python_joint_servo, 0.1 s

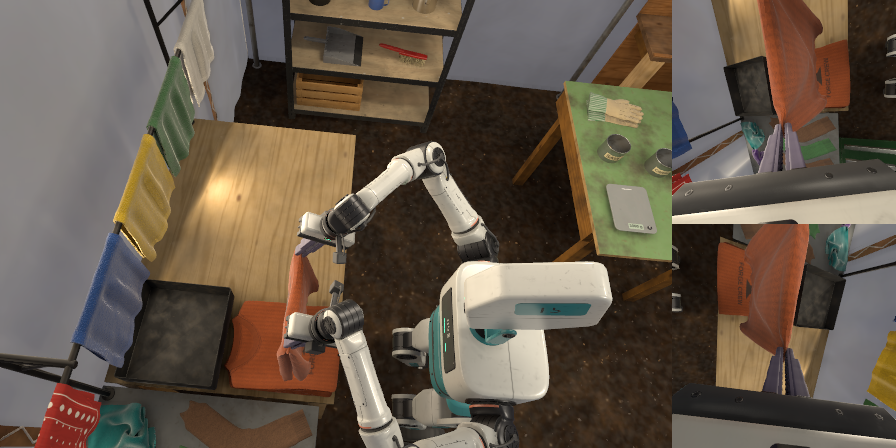R joints 137 30 -104 82 -71 90 -39, 537 -159 1233, 43 0 -91, 91 0 43, 5. L joints 123 17 -83 75 -85 102 -32, 538 77 1233, 42 1 -91, -91 1 -42, 5. Torso joints 349. Base. Camera 475 303 2304, -2 -46 -89, -100 -7 6
right.servo_j([2.389, 0.517, -1.811, 1.436, -1.241, 1.573, -0.687])
right.gripper.move(0.005)
left.servo_j([2.153, 0.302, -1.448, 1.304, -1.478, 1.780, -0.559])
left.gripper.move(0.005)
torso.move(0.349)
base.move(0.000, 0.000, 0.000)

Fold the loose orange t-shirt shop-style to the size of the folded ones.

right.servo_j([2.383, 0.501, -1.810, 1.412, -1.268, 1.551, -0.695])
right.gripper.move(0.004)
left.servo_j([2.154, 0.304, -1.454, 1.287, -1.508, 1.758, -0.583])
left.gripper.move(0.004)
